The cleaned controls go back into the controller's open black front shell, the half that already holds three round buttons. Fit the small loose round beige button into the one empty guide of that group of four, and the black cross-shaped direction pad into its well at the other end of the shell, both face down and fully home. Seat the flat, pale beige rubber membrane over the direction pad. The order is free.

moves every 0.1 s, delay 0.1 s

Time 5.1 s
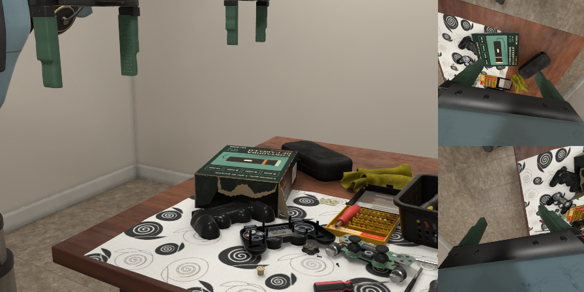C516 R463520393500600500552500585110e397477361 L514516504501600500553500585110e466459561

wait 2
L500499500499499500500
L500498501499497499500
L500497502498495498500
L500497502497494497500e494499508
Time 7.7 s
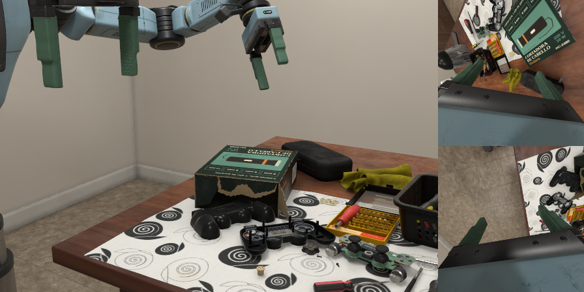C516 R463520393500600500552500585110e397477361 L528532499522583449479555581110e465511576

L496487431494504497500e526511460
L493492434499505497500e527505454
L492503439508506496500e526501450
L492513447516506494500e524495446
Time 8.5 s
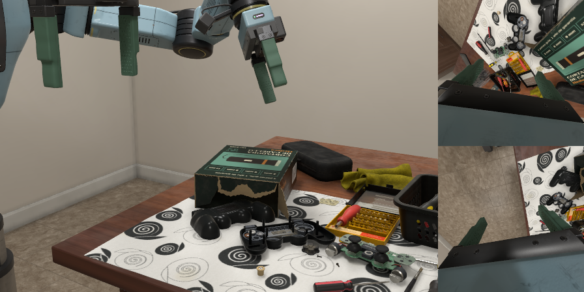C516 R463520393500600500552500585110e397477361 L523533449528588463499539592110e486513535

L490492468514502485500e505478458
L491489472512501485500e502478464
L493486476510501485500e499481467
L494485479508501485500e498482470
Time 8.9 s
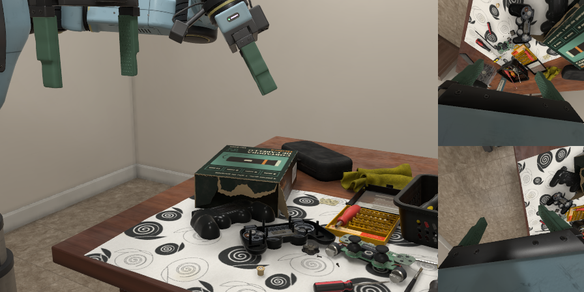C516 R463520393500600500552500585110e397477361 L519529433549585482509516598110e488504517

L494486482507500486500e498482475
L495488486506500488500e497485480
L497487489504500490500e497487485
L498490492503500492500e497488488
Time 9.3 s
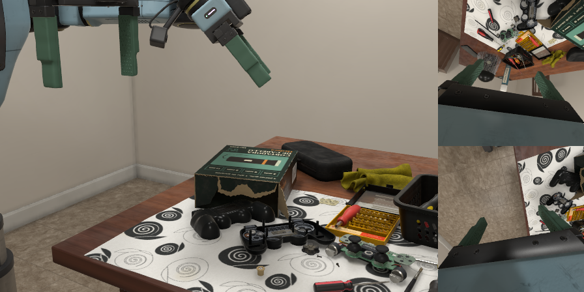C516 R463520393500600500552500585110e397477361 L516523426565575490511504599110e487497506

L498494494503500495500
L499496497502500497500
hold
hold
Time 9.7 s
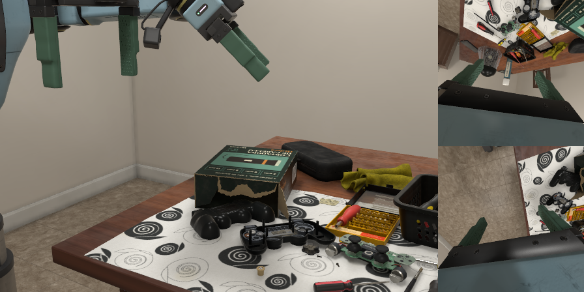C516 R463520393500600500552500585110e397477361 L516520424570571493511500599110e486493501

hold
hold
R500502500 L500502500
R500507500e500507500 L500507500e500507500
R500514500e500514500 L500514500e500514500
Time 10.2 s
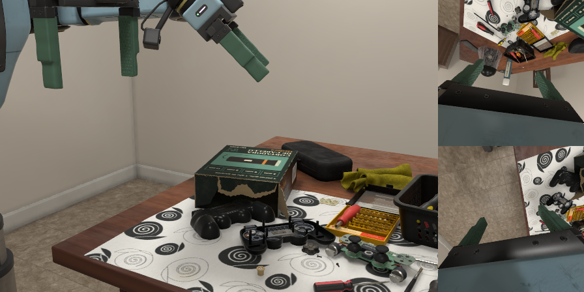C516 R463521393500600500552500585110e397477361 L516520424570571492511500599110e486493502

R500520500e500520500 L500520500e500520500
R500524500e500523499 L500525500e500523500
R500525500e500523499 L500525500e500523500
R500522500e500520500 L500521500e500521500
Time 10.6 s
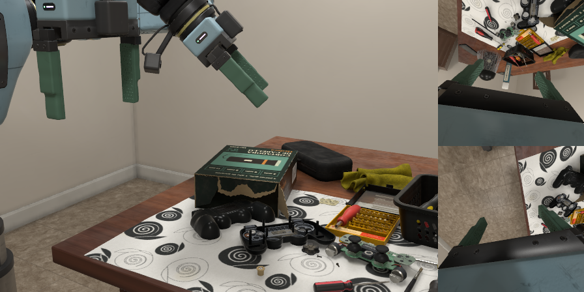C516 R463530393500600500552500585110e397485361 L516530424570571493511500599110e486501502

R500521500e500521500 L500521500e500521500
R500520500e500521500 L500521500e500521500
R500520500e500520500 L500520500e500520500
R500519500e500519500 L500519500e500520500
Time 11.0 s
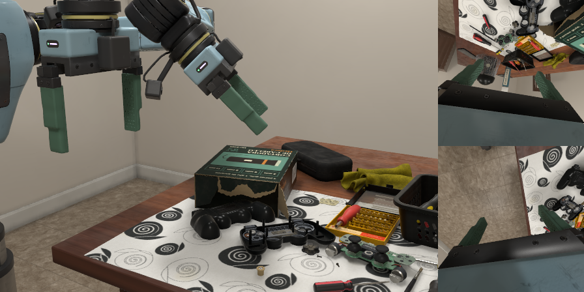C516 R463539393500600500552500585110e397494361 L516539424570571493511500599110e486510502

R500519500e500519500 L500519500e500519500
R500519500e500519500 L500519500e500519500
R500519500e500519500 L500519500e500519500
R500517500e500518500 L500517500e500518500
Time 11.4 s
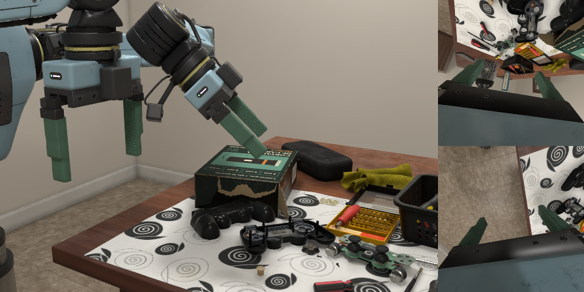C516 R463547393500600500552500585110e397503361 L516547424570571493511500599110e486519502

R500512500e500515501 L500512500e500515500
R500505500e499508501 L500505500
hold
hold
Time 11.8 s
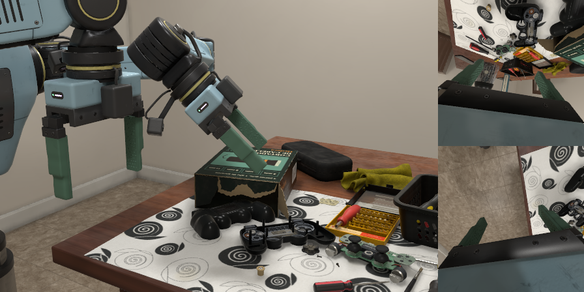C516 R463552393500600500552500585110e397509361 L516552424570571493511500599110e486525501

hold
hold
L513517498500500500460
L525533497500500500460
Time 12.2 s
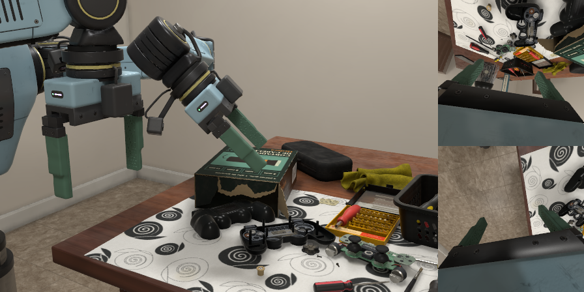C516 R463552393500600500552500585110e397509361 L516552424570571493511500599110e486525501

L531540498500500500460
L531538498499500500460e500515499
L530538497499500500460
L528536497500500500460
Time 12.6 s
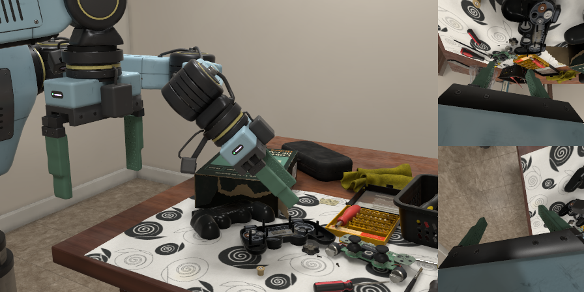C516 R463552393500600500552500585110e397509361 L528567422570571493511500599067e486532501

L518523498500500499461
L506508499
hold
hold
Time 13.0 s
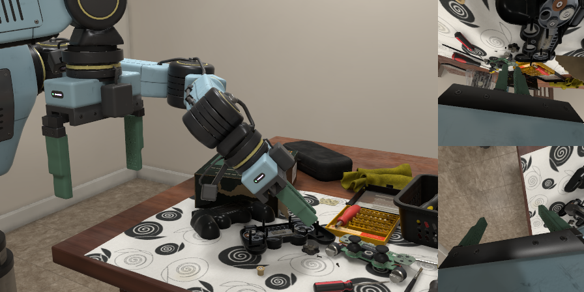C516 R463552393500600500552500585110e397509361 L536577421571570493510500599014e485537500

L499505499500501500500
L498510499
L498514499500501500500
L498515499500501500500
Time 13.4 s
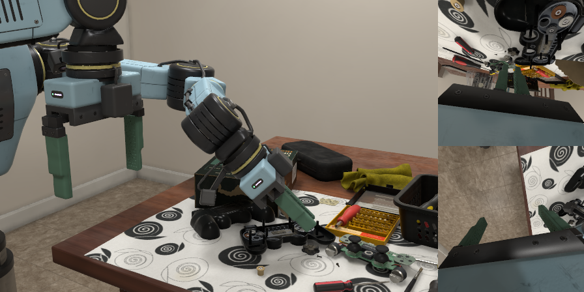C516 R463552393500600500552500585110e397509361 L535579421571570492511500599014e485538500

L498515499
L499512499500501500500
L499510500
L500509501
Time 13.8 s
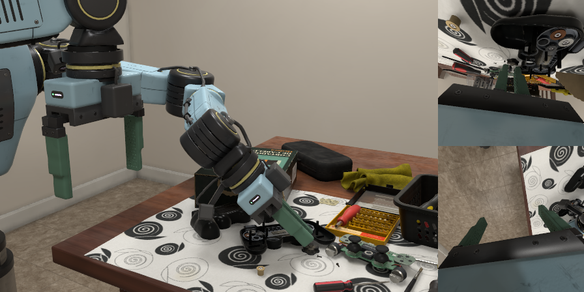C516 R463552393500600500552500585110e397509361 L534585421570570491513500599014e485541500

L500507500
L500505500
L501503500
L502502500
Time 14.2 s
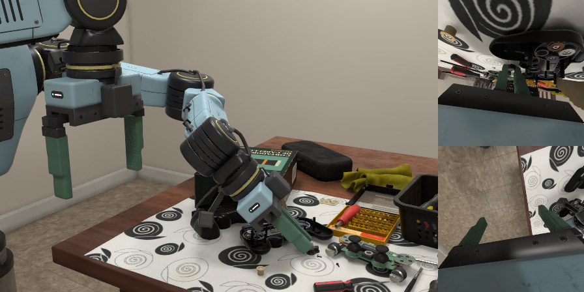C516 R463552393500600500552500585110e397509361 L534588421570571491513500599014e484543500

hold
hold
L501500500
hold
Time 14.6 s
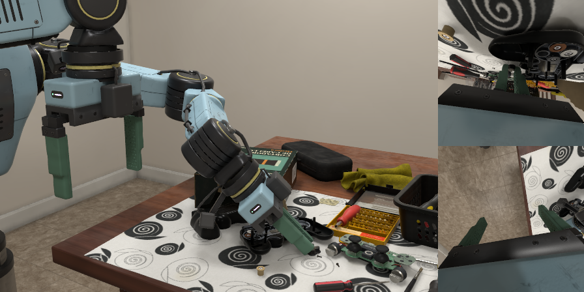C516 R463552393500600500552500585110e397509361 L535588421570571491513500599014e484543500

hold
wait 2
L500499500
hold
hold
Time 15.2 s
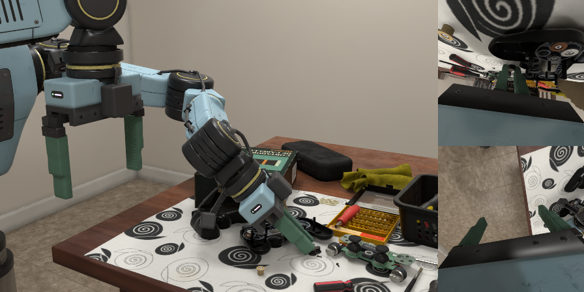C516 R463552393500600500552500585110e397509361 L535588421570571491513500599014e484543500

hold
L500500500500500500497
hold
L500500500500500500497
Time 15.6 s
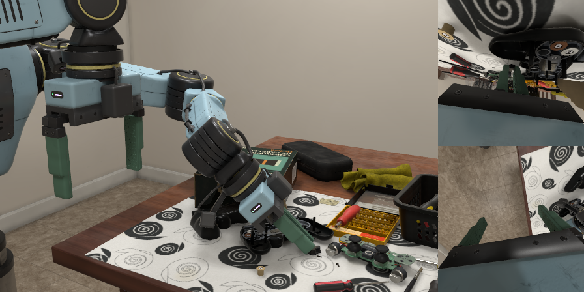C516 R463552393500600500552500585110e397509361 L535588421570571491513500599011e484543500

hold
hold
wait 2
L500500500500500500496
hold
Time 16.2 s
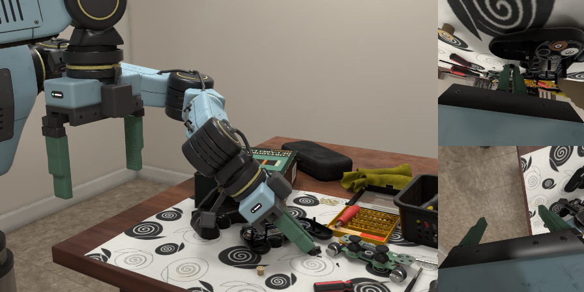C516 R463552393500600500552500585110e397509361 L535588421570571491513500599008e484543500

hold
L500493500500500500509
L500485500e502488500
L500478500e502486501
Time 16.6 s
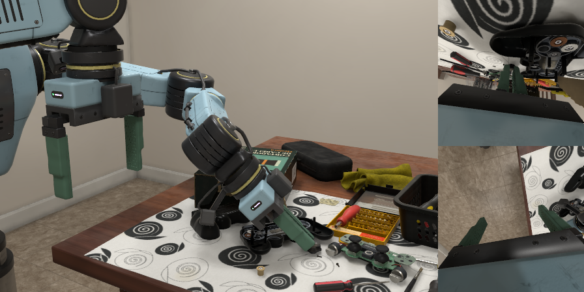C516 R463552393500600500552500585110e397509361 L535586421570571491513500599008e484543500

L500476500e502487501
L500478499504503500500
L500483498509507499500
L499488496515512497500
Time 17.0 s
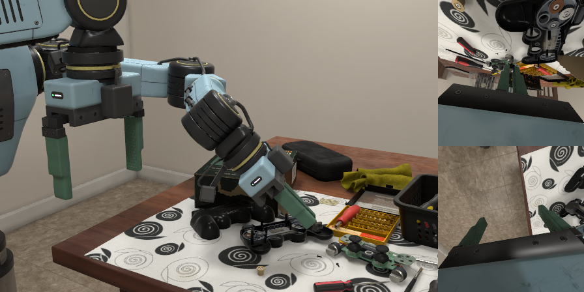C516 R463552393500600500552500585110e397509361 L535576420570571491516496599008e485537500

L499495494520516496500
L499498493524519496500
L499500493526520496500
L499501494527520496500
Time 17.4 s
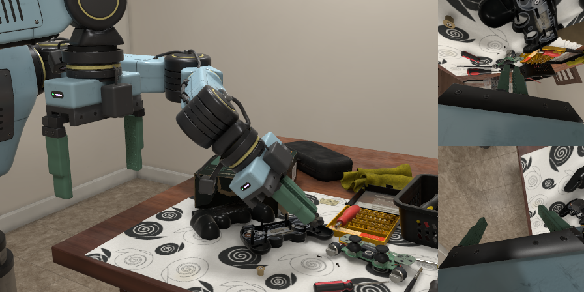C516 R463552393500600500552500585110e397509361 L535574418573568496538465585008e484533495

L498502494528520497500
L498501494528520498500e494490485
Re500497500 L498502494528520498500e493490485
L498502495528519499500
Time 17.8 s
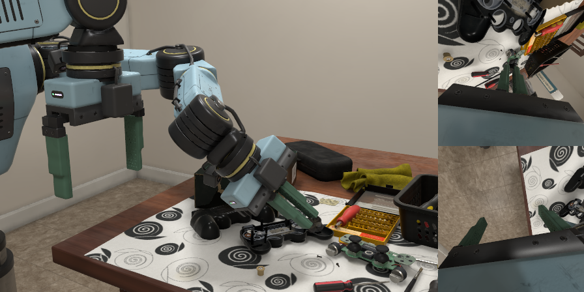C516 R463552393500600500552500585110e397509361 L534575415576565502556433549008e482529489

L498503495529519499500
L498502495529519500500
L498502496529518501500
L498502497529518501500
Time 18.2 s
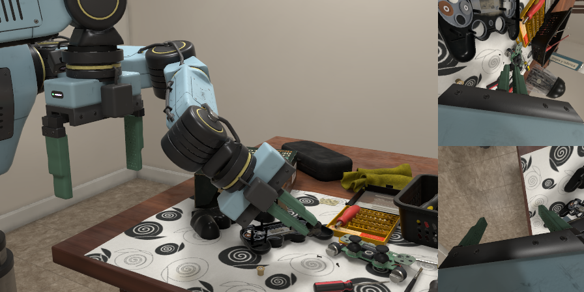C516 R463552393500600500552500585110e397508361 L533576413578562508562422499008e478527482

L498502496529518501500
L498502497529517502500
L498502498530517503500
L498502498530517504500
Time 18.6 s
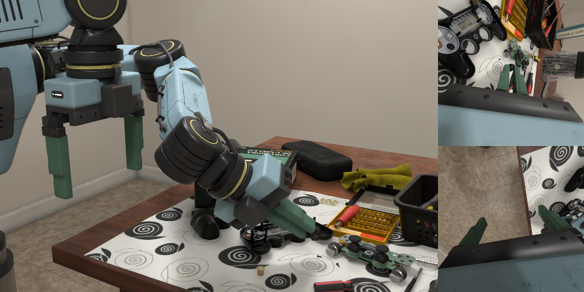C516 R463552393500600500552500585110e397508361 L532577412580559515558435451008e475527476

L498502498530517505500
L499502498530516505500
Re500500500 L499502498530515505500e487502484
L498504498527514505500
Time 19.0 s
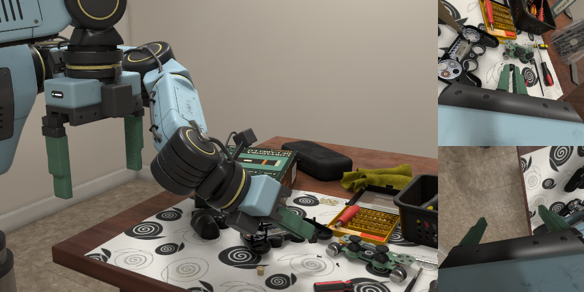C516 R463552393500600500552500585110e397508361 L532578411580556522545469416008e470528470

L499505499523512505500
L499510500515508504500
L500511500508504502500
L500508500
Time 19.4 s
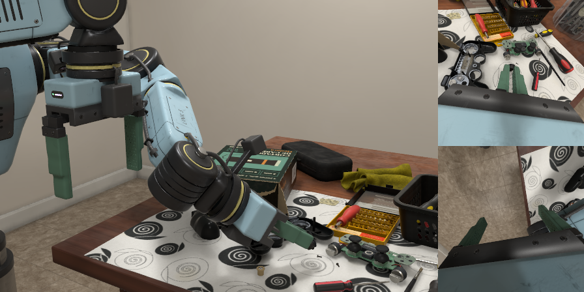C516 R463552393500600500552500585110e397508361 L532581411580554526532498405008e466530465

hold
L500500500
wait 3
Le502506502
Le504512505
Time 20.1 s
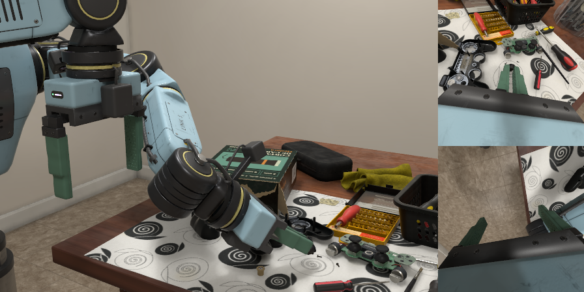C516 R463552393500600500552500585110e397508361 L532582411580553527532500405008e465532465

hold
L500502500e502511504
L500505500
L501509501
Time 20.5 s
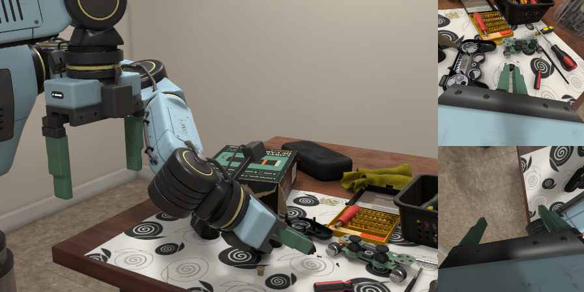C516 R463552393500600500552500585110e397508361 L531582411580553526531499405008e467536466

L500509500
L500508500
L500507500
L499505500
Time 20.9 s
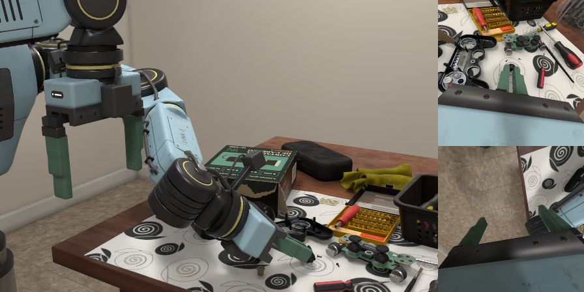C516 R463552393500600500552500585110e397508361 L532586411580553526532499405008e466539466

L497504499
L497504499501500501509
L496503499
L496503499
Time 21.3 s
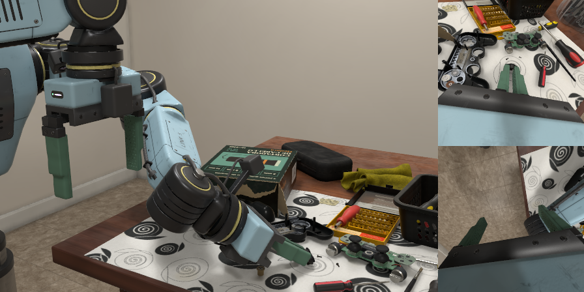C516 R463552393500600500552500585110e397508361 L531587411581553527532500405009e465540465

L497502499
L497503499
L497503499
L498502499
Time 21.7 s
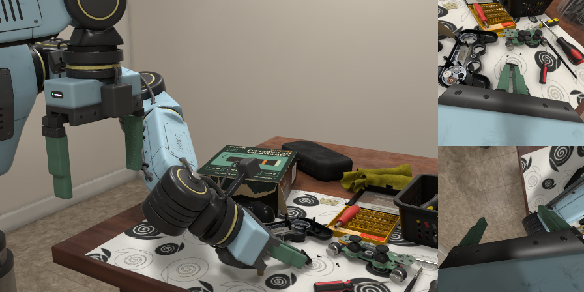C516 R463552393500600500552500585110e397508361 L530588410580553527532500405009e465541465

hold
hold
L500500500500500500500
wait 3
L500500500500500500527
hold
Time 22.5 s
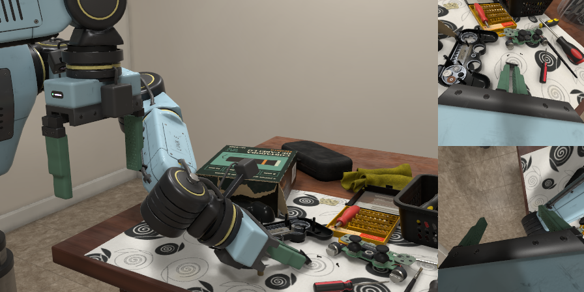C516 R463552393500600500552500585110e396508361 L529588410581553527532500405008e465541465

hold
hold
hold
hold
L499497499
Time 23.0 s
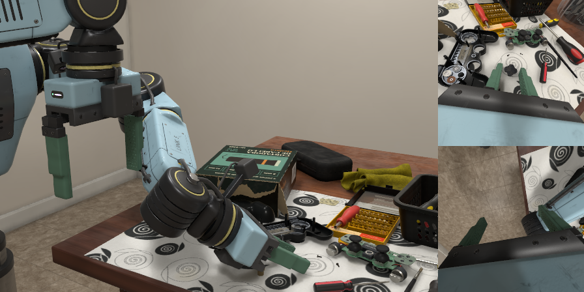C516 R463552393500600500552500585110e397508361 L529588410581553527532500405035e465541465

L499494499499501501500
L500492499499505503500
L502492500499510506500
L503495500498516510500
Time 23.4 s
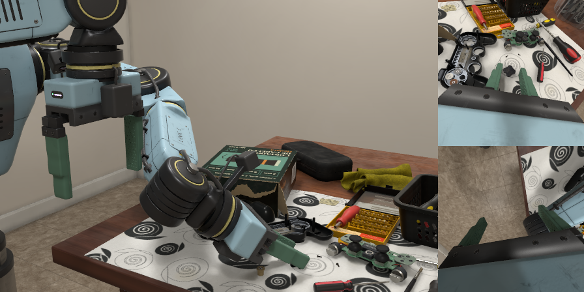C516 R463552393500600500552500585110e397508361 L529585410580555522527500404035e467538467

L503497500498521513500
L502500500499525515500
L502500499500526516500
L502501499501527517500
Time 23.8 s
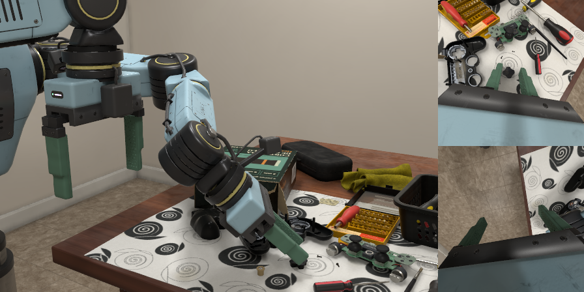C516 R463552393500600500552500585110e396508361 L530584410571570497494501400035e479533482

L502501498502527516500
L501501499503524514500
L501501499503520511500
L500500500502512506500
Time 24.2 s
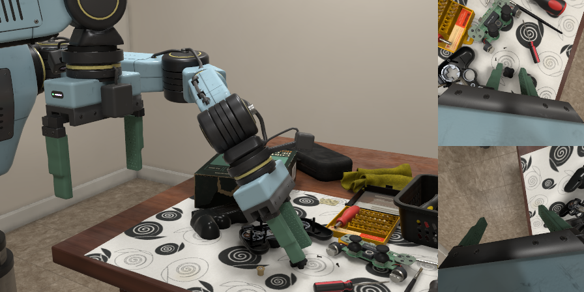C516 R463552393500600500552500585110e396508361 L530585409549585478458500409035e483532493

L500500500
hold
hold
L501505501500500500497
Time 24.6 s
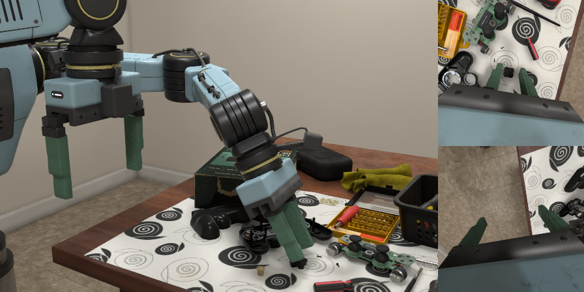C516 R463552393500600500552500585110e397508361 L530585409544586475452500412035e484532494

L501509501e500501499
L501510501500499500497
L500507500
hold
